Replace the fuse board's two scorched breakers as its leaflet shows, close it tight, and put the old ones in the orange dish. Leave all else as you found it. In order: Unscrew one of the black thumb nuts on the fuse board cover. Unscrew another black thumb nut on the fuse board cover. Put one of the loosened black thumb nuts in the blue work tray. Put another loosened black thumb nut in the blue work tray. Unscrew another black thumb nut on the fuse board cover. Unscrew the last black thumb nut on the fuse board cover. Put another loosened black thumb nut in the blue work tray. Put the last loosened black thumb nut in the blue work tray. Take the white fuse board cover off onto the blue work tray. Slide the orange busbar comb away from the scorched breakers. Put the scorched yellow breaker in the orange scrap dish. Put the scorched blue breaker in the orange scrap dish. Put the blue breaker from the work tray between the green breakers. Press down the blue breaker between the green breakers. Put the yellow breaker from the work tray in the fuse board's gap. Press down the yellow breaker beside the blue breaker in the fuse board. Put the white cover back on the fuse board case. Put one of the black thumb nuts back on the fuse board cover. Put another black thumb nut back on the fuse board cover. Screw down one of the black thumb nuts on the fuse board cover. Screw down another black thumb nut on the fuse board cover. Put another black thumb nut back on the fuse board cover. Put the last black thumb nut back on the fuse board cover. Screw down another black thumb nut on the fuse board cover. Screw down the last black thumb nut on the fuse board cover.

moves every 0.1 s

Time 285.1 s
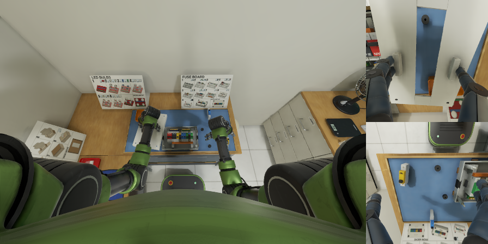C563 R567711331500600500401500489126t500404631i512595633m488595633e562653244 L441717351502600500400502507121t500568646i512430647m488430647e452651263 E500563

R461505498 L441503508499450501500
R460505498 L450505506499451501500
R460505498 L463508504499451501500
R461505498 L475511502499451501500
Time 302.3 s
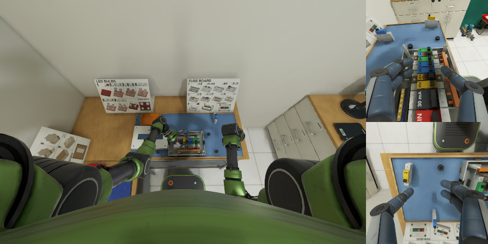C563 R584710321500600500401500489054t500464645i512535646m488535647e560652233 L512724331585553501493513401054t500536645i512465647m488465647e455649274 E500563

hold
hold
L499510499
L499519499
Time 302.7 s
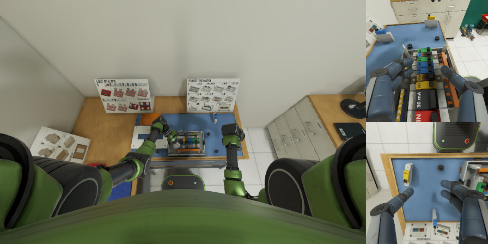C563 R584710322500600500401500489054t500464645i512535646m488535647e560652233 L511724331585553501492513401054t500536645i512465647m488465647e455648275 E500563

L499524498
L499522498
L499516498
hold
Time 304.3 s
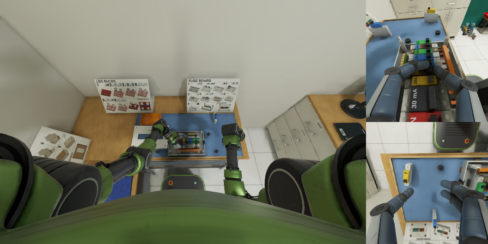C563 R584710322500600500401500489054t500464645i512535646m488535647e560652233 L511732331585553501493514401023t500521643i512495639m488466647e455647280 E500563

L500488499t500493499i500489505m500520496
L500486498t500497500i500491503m500517497
L500479499t500499500i500492502m500515497
L499473501
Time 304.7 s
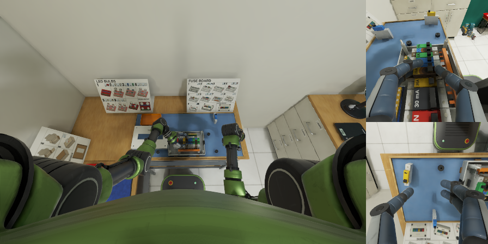C563 R584710321500600500401500489054t500464645i512535646m488535647e560652233 L511728331585553501493514401031t500524645i512483644m488468647e455648276 E500563

L499471510t500495499m500514497
L499472522t500490498i500501500m500515497
L499476534t500486496i500505499m500517496
L500480541
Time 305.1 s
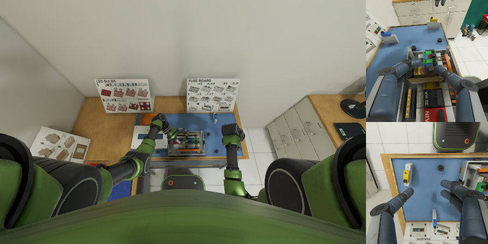C563 R584710322500600500401500489054t500464645i512535646m488535647e560652234 L511719337585553501493514401032t500525645i512482644m488469647e455648277 E500563

L500482541m500518496
L499485537t500490497i500500501m500516496
L499489525t500493498i500497501m500515497
L499493514t500495499i500496501m500513497
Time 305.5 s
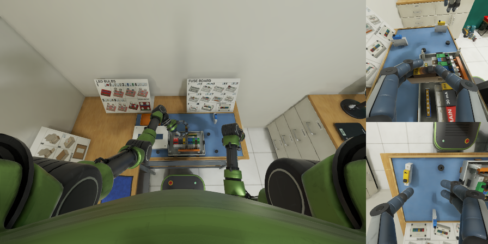C563 R584710321500600500401500489054t500464645i512535646m488535647e560651233 L511715348585553501493513401031t500524645i512484645m488468647e455643288 E500563

Lt500496500i500496501m500512498
Li500497501
Lt500495499
Lm500510498
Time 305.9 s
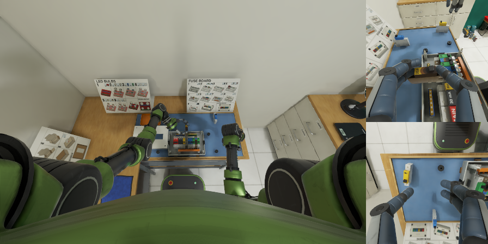C563 R584710321500600500401500489054t500464645i512535646m488535647e560652233 L511714350585553501493514401034t500526646i512480646m488470647e456642290 E500563

Lt500495498i500498500m500509498
Lt500496499
Li500498500m500508498
Lt500493498i500501500m500510498
Lt500489497i500504499m500513497
Lt500488497i500505499m500514497
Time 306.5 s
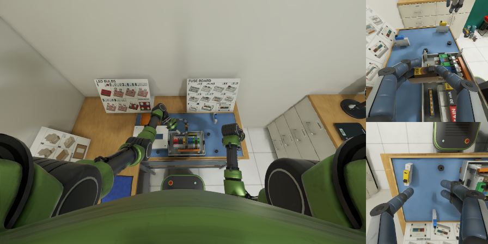C563 R584710321500600500401500489054t500464645i512535646m488535647e560652233 L511714350585553501493514401033t500526645i512481645m488470647e456642290 E500563

hold
Lt500490498i500501500
L498499500500498501500t500494498i500498500m500512497
L488499503500486505500t500496499i500496501m500511498
L477499507499473510500t500497499i500496501m500510498
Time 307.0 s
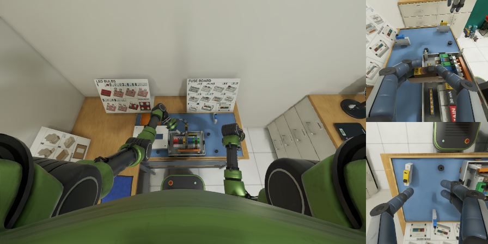C563 R584710321500600500401500489054t500464645i512535646m488535647e560651233 L510714350584554504496513401033t500526645i512481645m488469647e455643288 E500563

L466498510496459514500
L460496513494451516500t500494499i500501500m500511498
L456496515491447517500t500490497i500503499m500513497
L456496517489445516500t500489497i500504499
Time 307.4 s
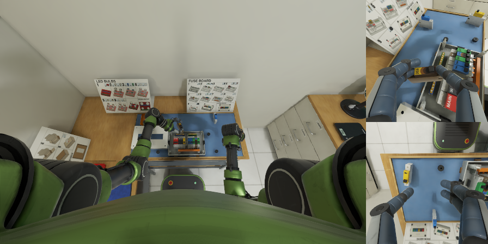C563 R584710321500600500401500489054t500464645i512535646m488535647e560652233 L498714355564568535539511409034t500526645i512480645m488470647e452650269 E500563

L456496519486444514500t500490497i500502499
L456497519484444512500t500492498
L456498520482444509500t500493498i500499500m500513497
L456500520481444507500
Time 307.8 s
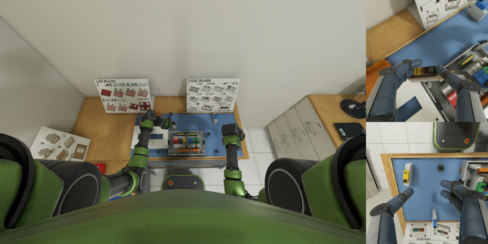C563 R584710322500600500401500489054t500464645i512535646m488535647e560652233 L484714362526583550583507444032t500525645i512482645m488469647e451652259 E500563

L455501520480444504500m500512497
L455502521480444502500m500513497
L455503522480444498500t500492498
L454505523480444495500t500491498i500501500m500514497
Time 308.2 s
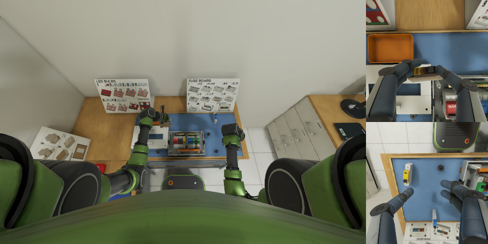C563 R584710322500600500401500489054t500464645i512535646m488535647e560652233 L469715369497593537600503500033t500525645i512481645m488469647e451651262 E500563

L454506523481445492500
L453507523483445490500
L453507522484445487500t500492498
L452508522486444485500t500493498i500499500m500513497
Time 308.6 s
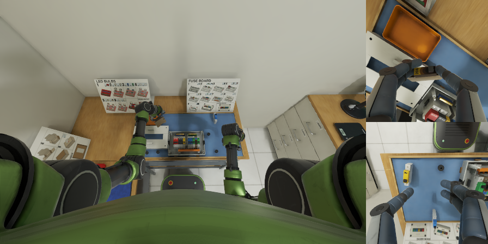C563 R584710321500600500401500489054t500464645i512535646m488535647e560652233 L454718375492599513583499555032t500525645i512482645m488469647e449649272 E500563

L452508521489444483500m500512497
L452510521492446482500t500494499i500498501
L459513518495453484500
L466516514497462487500m500513497
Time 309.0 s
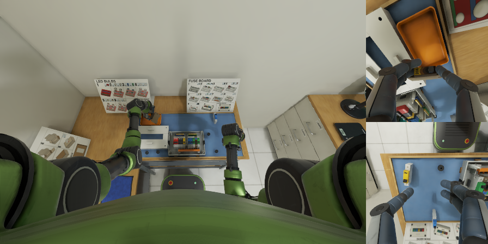C563 R584710321500600500401500489054t500464645i512535646m488535647e560651233 L440721381507600502539496592033t500526645i512481645m488469647e444646281 E500563

L479513508499475491500
Lm500511498
hold
L499500499t500494499
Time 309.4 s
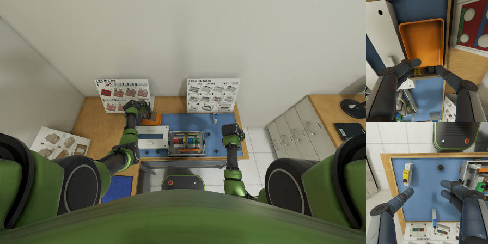C563 R584710321500600500401500489054t500464645i512535646m488535647e560651233 L434725384515599503518494598034t500526645i512480646m488469647e442645284 E500563

Li500499500
Lt500495499m500510498
L500500499t500496499i500498500
L500506499m500509498
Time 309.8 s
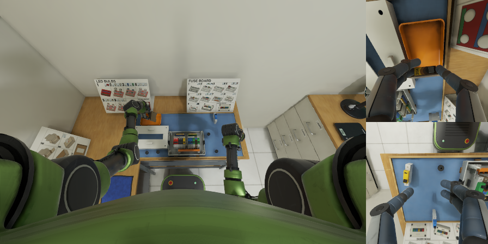C563 R584710321500600500401500489054t500464645i512535646m488535647e560652233 L434725384514599503517494598034t500526646i512479646m488469647e442645284 E500563

L500513499
L500519499t500494498i500501500m500510498
L500521499t500492498i500503500m500512498
L500519499t500491497i500503499
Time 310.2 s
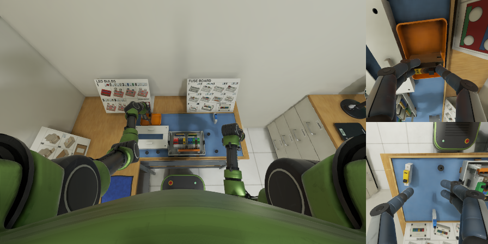C563 R584710321500600500401500489054t500464645i512535646m488535647e560651233 L434730384515599503517494598034t500526645i512480646m488470647e441644286 E500563

L499515499
L493510499t500493499
L485506498t500494499i500499501m500511498
L479507498
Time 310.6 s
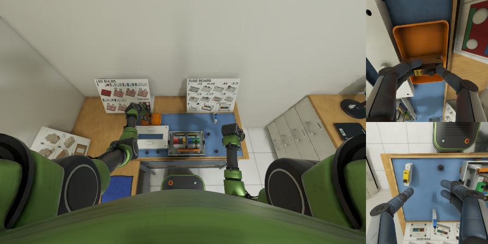C563 R584710321500600500401500489054t500464645i512535646m488535647e560652233 L432734384515599503517494598033t500526645i512481645m488470647e440642289 E500563

L476507498i500499500
L475510498m500510499
L476513498i500499500m500509499
L478516498
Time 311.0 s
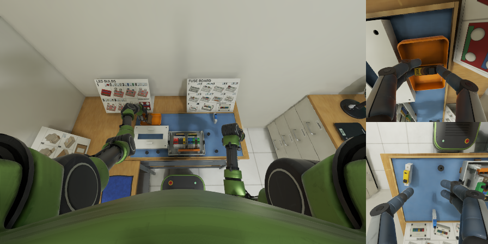C563 R584710322500600500401500489054t500464645i512535646m488535647e560652234 L425736384515599503517495598034t500526646i512480645m488470647e436640293 E500563

L482517499t500494499i500500501m500507499
L487511499t500498500i500501500m500503500
Lt500501500i500500499m500500499
Lt500503500i500498500m500499500
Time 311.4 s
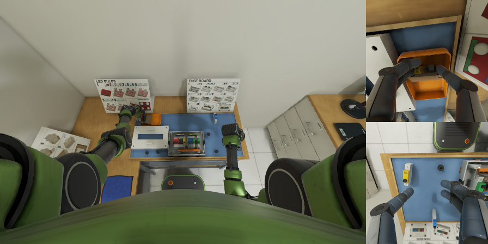C563 R584710321500600500401500489054t500464645i512535646m488535647e560651233 L420740383515599503517495598035t500527646i512480645m488469647e433635298 E500563

Lt500504500i500496500m500497500
Lt500504500i500495500m500496500
Lt500508500i500487501m500493500
Li500488501m500496500
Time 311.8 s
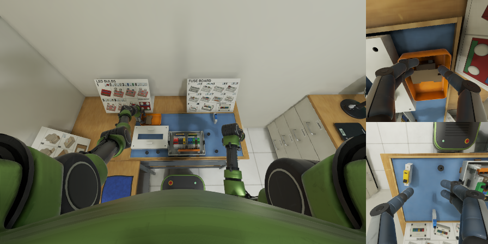C563 R584710321500600500401500489054t500464645i512535646m488535647e560652233 L420740384514599503517494598046t500532646i512474646m488465647e432635298 E500563

Li500490501m500499500
Li500491501
Li500492501
Li500492501
